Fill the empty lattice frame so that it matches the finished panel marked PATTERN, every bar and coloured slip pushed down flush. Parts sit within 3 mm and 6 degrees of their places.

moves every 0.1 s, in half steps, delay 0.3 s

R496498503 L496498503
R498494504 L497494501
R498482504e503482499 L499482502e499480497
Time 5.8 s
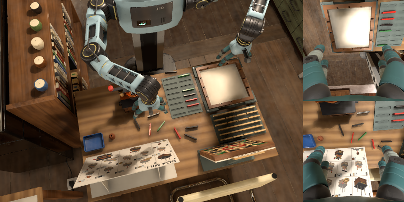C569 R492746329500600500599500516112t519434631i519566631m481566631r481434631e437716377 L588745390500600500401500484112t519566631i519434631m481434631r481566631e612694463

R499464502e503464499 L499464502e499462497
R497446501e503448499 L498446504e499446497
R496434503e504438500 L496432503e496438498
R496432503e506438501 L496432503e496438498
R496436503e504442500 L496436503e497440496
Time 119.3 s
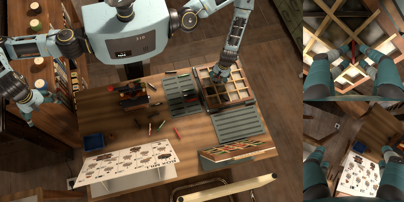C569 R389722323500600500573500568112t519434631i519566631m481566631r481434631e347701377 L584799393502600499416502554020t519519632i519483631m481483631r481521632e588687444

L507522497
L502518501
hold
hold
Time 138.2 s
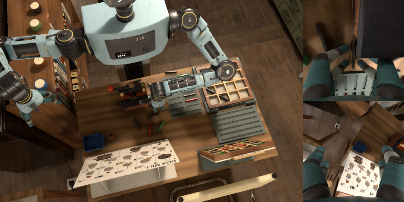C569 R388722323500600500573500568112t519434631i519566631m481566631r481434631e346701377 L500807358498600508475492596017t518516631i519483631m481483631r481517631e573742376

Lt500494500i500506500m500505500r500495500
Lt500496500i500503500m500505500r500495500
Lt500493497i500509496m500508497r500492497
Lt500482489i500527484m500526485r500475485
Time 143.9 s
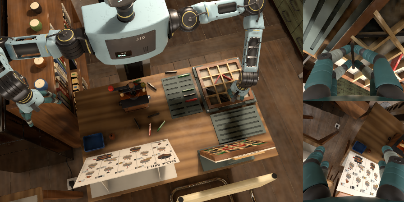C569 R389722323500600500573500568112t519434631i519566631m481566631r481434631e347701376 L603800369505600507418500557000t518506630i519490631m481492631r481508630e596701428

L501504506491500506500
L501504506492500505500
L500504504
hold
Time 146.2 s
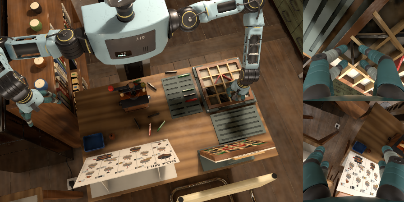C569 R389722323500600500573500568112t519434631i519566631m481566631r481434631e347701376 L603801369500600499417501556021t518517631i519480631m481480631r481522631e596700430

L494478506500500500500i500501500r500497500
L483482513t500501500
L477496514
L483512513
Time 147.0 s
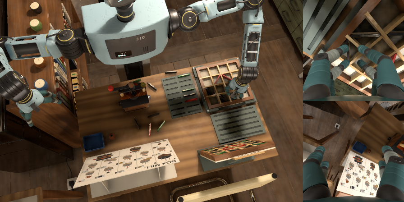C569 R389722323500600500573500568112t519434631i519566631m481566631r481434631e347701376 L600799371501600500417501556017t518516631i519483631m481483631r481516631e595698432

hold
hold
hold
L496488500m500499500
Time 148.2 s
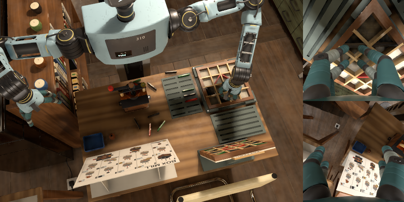C569 R389722323500600500573500568112t519434631i519566631m481566631r481434631e346701376 L585794365501600500418501557017t518516631i519483631m481483631r481516631e596701428

L339498433e491580372
L339498433e475580359
L338498432499502502500
L338498432
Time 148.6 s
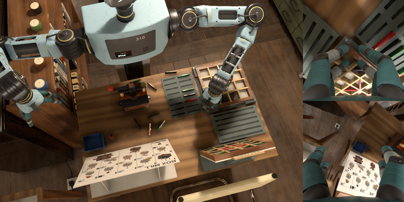C569 R389722323500600500573500568112t519434631i519566631m481566631r481434631e347701376 L563794354501600500418500557017t518517631i519483631m481483631r481516631e598710415

L339498433499502502500
L339500433
L344504436e393550372
L372520448497502501500
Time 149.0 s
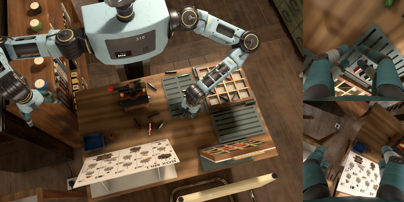C569 R389722323500600500573500568112t519434631i519566631m481566631r481434631e347701377 L536794343500600500419500558017t518517631i519483631m481483631r481516631e592723392

L409534464
L450534483
L478524493
L496512500
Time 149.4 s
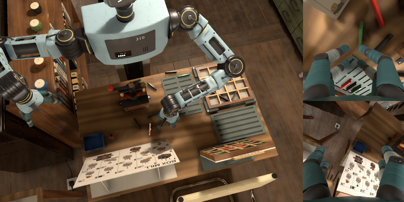C569 R388722322500600500573500568112t519434631i519566631m481566631r481434631e346701377 L511795332501600501419500558017t518517631i519483631m481483631r481516631e577733371

hold
hold
hold
hold
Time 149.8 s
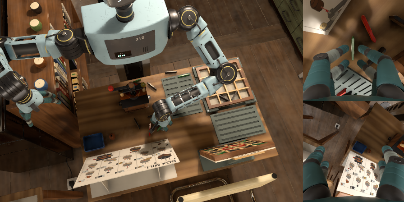C569 R389722323500600500573500568112t519434631i519566631m481566631r481434631e346701377 L505800329500600500419500559017t518517631i519483631m481483631r481516631e571736367

hold
hold
hold
L503500502
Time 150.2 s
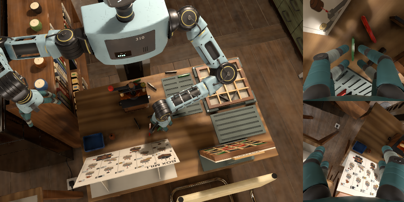C569 R388722323500600500573500568112t519434631i519566631m481566631r481434631e346701377 L505800329500600500419500559017t518517631i519483631m481483631r481516631e571736367

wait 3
L506506506500504500500
L508512510502508501500
L508518510
L505520508
L502524504
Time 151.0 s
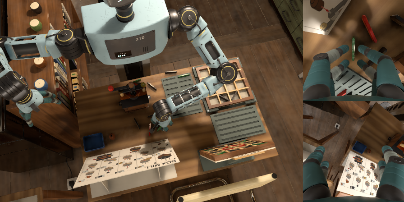C569 R388722323500600500573500568112t519434631i519566631m481566631r481434631e346701377 L505800329500600500420500560017t518517631i519483631m481483631r481516631e571736368

L501526503
L502524501
L502518501
L502512501
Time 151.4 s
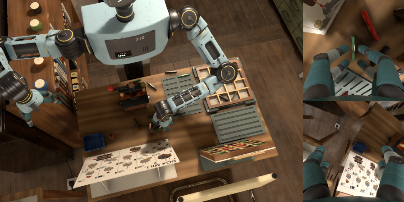C569 R388722323500600500573500568112t519434631i519566631m481566631r481434631e346701377 L506803330500600500421500562017t518517631i519483631m481483631r481516631e571737368

hold
hold
Lt500494500i500506500m500505500r500495500
hold
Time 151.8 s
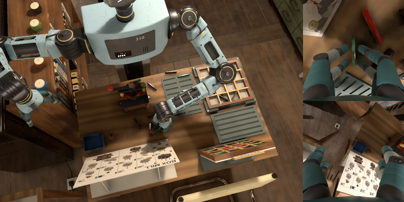C569 R388722323500600500573500568112t519434631i519566631m481566631r481434631e346701377 L506807330500600501421499562017t518517631i519483631m481483631r481516631e571738369

Lt500494500i500506500r500495500
Lt500494500i500506500m500505500r500495500
Lt500494500i500506500m500505500r500495500
Lt500499499i500501499r500495499
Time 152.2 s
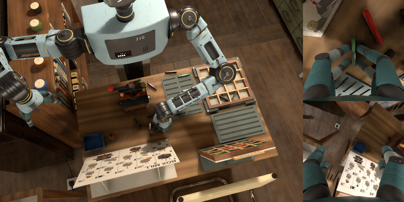C569 R388722323500600500573500568112t519434631i519566631m481566631r481434631e346701377 L506807330500600500421499562010t518513631i519487631m481486631r481513631e571738369

Lt500493496i500511495m500508496r500491496
Lt500481489i500529483m500526485r500474484
Lt500471481i500541468m500539470r500461469
Lt500469479i500544463m500541465r500459465
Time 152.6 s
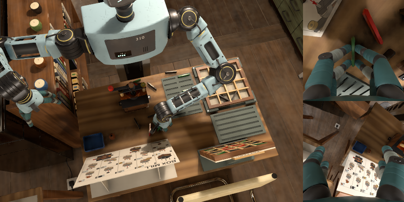C569 R388722323500600500573500568112t519434631i519566631m481566631r481434631e346701377 L506807330500600500421499562004t518509632i519489632m481489632r481510632e571738369

Li500543463
Lt500471480
Lm500540466
hold
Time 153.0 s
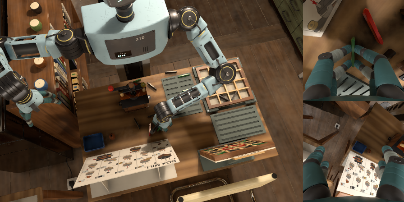C569 R388722323500600500573500568112t519434631i519566631m481566631r481434631e346701377 L506807330500600500421499562000t518507630i519491631m481491630r481507630e571738369

hold
L501480503
L504460505
L518436509498506499500
L540422515498514499500e544458513
L578428530498524499500e569446541
L613444542500534500500e589438572
L640466552499546502500
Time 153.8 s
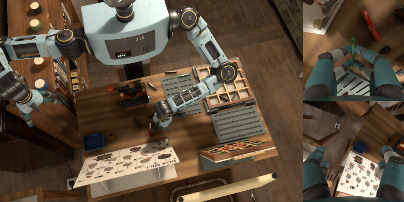C569 R388722323500600500573500568112t519434631i519566631m481566631r481434631e346701377 L507802330500600500422500562000t518507630i519491631m481491630r481507630e572737369

L654482559499554502500
L659492562499560502500
L661496563497564501500
L662498561497568501500
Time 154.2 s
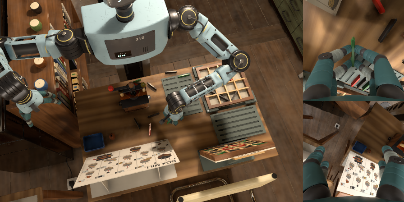C569 R388722323500600500573500568112t519434631i519566631m481566631r481434631e346701377 L522792336499600499434501575000t518507630i519491631m481491630r481507630e585727379

L662498561499570502500
L662498561499572502500
L662498561498572503500
L662500561498572503500
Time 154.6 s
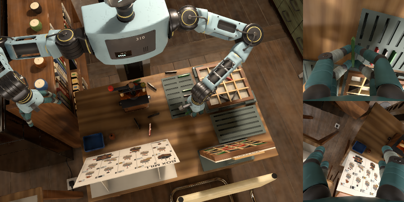C569 R389722323500600500573500568112t519434631i519566631m481566631r481434631e346701377 L548791345497600497463501593000t518507630i519491631m481491630r481507630e597716403

L662498561498570503500
L662498561499566502500
L662498561499562502500e489476545
L661500560499556502500e492490528
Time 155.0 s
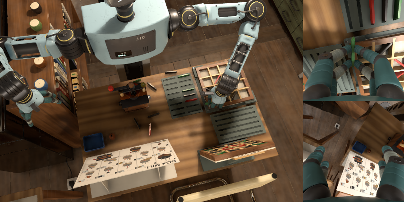C569 R389722323500600500573500568112t519434631i519566631m481566631r481434631e346701377 L574791355494600498503502600000t518507630i519491631m481491630r481507630e597704423

L651506556499548502500
L621522547500538500500
L587536535500526500500
L549534519
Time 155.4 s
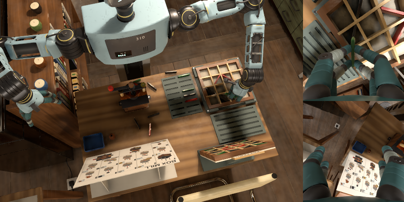C569 R389722323500600500573500568112t519434631i519566631m481566631r481434631e346701377 L604791366491600500540504591000t518507630i519491631m481491630r481507630e595699432

L522524509t500472481i500543462m500541465
hold
L499504502501502498500
hold
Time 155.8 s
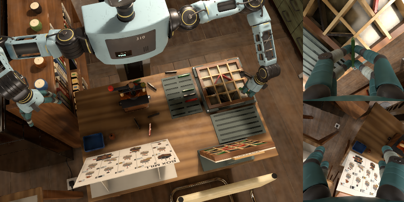C569 R389722323500600500573500568112t519434631i519566631m481566631r481434631e346701377 L618796371490599501552504585000t518507630i519491631m481491630r481507630e596701430

hold
hold
hold
L497498501
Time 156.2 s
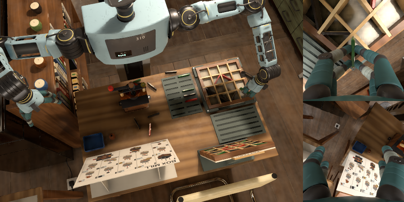C569 R389722323500600500573500568112t519434631i519566631m481566631r481434631e346701377 L618797371491600502553504584000t518507630i519491631m481491630r481507630e596701429

L496498500
hold
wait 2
L499500502
L499504502501500498500
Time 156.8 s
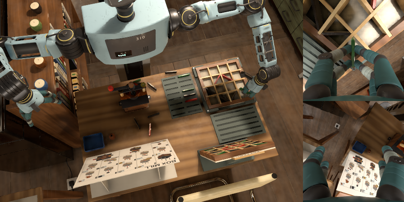C569 R389722323500600500573500568112t519434631i519566631m481566631r481434631e346701377 L618797371491600502554503584000t518507630i519491631m481491630r481507630e596701429

L499508502
L499512502502498497500
L499514502
L500512500
L503506499
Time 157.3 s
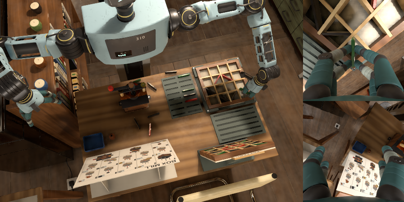C569 R389722323500600500573500568112t519434631i519566631m481566631r481434631e346701377 L618798371491600502554503584000t518507630i519491631m481491630r481507630e596702428

L503504499498500496500
L502502501495500492500
L499502502494500491500t500472482m500541464r500460466
L496502502492500490500
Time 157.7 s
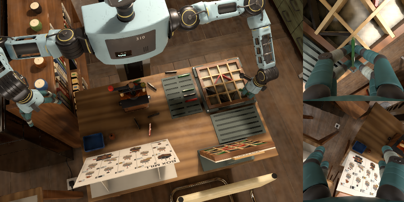C569 R389722323500600500573500568112t519434631i519566631m481566631r481434631e346701377 L618800371492600503553502585000t518507630i519491631m481491630r481507630e597702427

L495502504494500491500
hold
L498500503498500496500
hold
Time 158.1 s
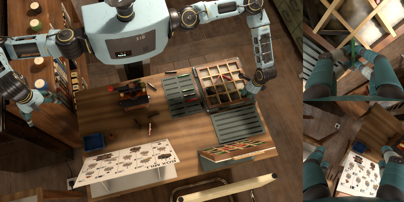C569 R389722323500600500573500568112t519434631i519566631m481566631r481434631e346701377 L619800371497600500553502585000t518507630i519491631m481491630r481507630e596702429

hold
hold
Lt500481490i500532479m500530480r500471481
L499498502t500495498i500509496m500508496r500492496
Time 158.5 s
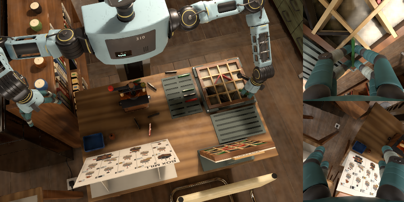C569 R389722323500600500573500568112t519434631i519566631m481566631r481434631e346701377 L618801371499600498553502585000t518507630i519491631m481491630r481507630e596701430

Lt500502500i500498500m500498500r500502500
Lt500503500i500496500m500497500r500504500
Lt500506500i500494500m500494500r500506500
Lt500507500i500494499m500493500r500507500
Lm500496500
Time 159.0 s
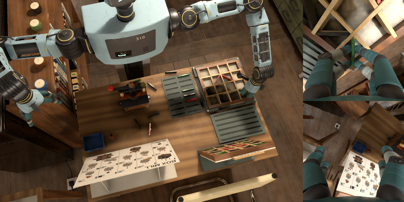C569 R389722323500600500573500568112t519434631i519566631m481566631r481434631e346701377 L618801371499600498553502585004t518509631i519489632m481489631r481509631e596701430

L499498502i500498499
Li500499500
Li500500501
hold
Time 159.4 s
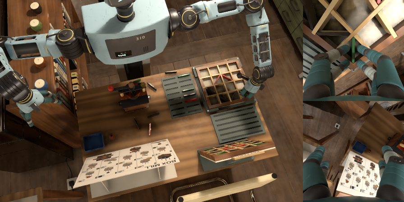C569 R389722323500600500573500568112t519434631i519566631m481566631r481434631e346701377 L618801371499600498553502585016t518516631i519484631m481483631r481515631e596701430

L499498502
Li500501500
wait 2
L498488499
L495482497
L485482490503500499500
L476490485504500498500
L477504483
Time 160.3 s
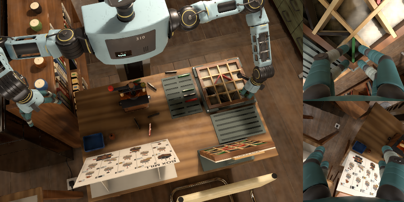C569 R389722323500600500573500568112t519434631i519566631m481566631r481434631e346701377 L618800371499600498553502585017t518517631i519483631m481483631r481517631e596700430

L486516489
L493520496
L497518501
hold
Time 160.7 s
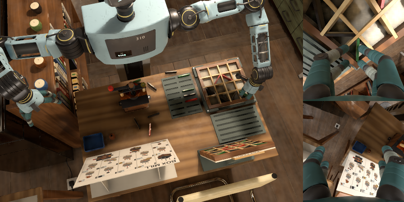C569 R389722323500600500573500568112t519434631i519566631m481566631r481434631e346701377 L615798369500600500553500585017t518517631i519483631m481483631r481517631e596701430

hold
Li500502499
Lt500497500i500507498m500505499r500495499
Lt500494498i500511496m500510497r500490497
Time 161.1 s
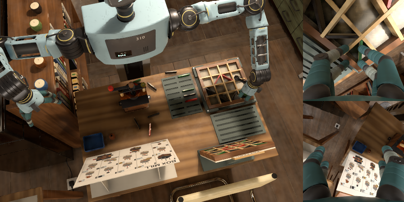C569 R389722323500600500573500568112t519434631i519566631m481566631r481434631e346700377 L615801368501600500553500585017t518516630i519483631m481483631r481517631e596702428

Lt500493498i500512496m500512496r500488496
Lt500502501i500495501m500497501r500503501
L497492501
L494472499i500489503m500491503
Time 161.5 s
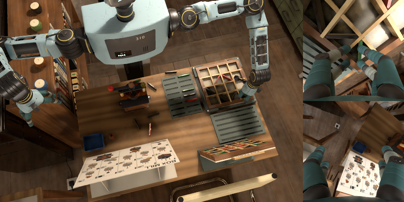C569 R389722323500600500573500568112t519434631i519566631m481566631r481434631e347701377 L615801368501600500553500585006t518513629i519490629m481489629r481511629e596702428

L470460491500506500500t500504501i500493502m500494502
L431456478500512500500i500497501
L390464464500520500500m500499500
L360476453500528500500
